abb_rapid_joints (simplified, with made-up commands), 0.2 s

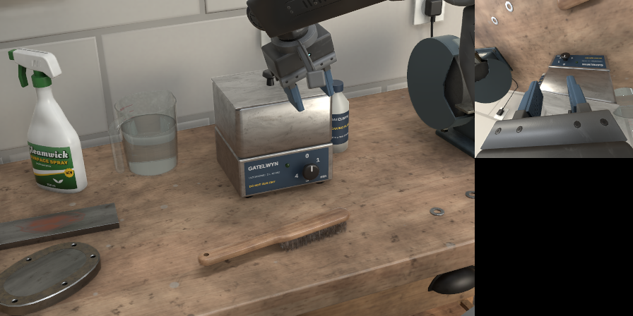R joints -5 19 94 -23 68 32, 454 -69 213, 5 -35 -93, 32 89 -32, 44. Camera -257 616 598, 71 -53 -45, -62 -78 -5
MoveAbsJ [-5.2,18.6,94.1,-22.7,67.7,32.2], v10, fine, tool0;
g_MoveTo 43.8;

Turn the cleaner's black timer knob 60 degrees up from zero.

MoveAbsJ [-8.4,19.2,106.4,-35.1,59.6,44.5], v300, fine, tool0;
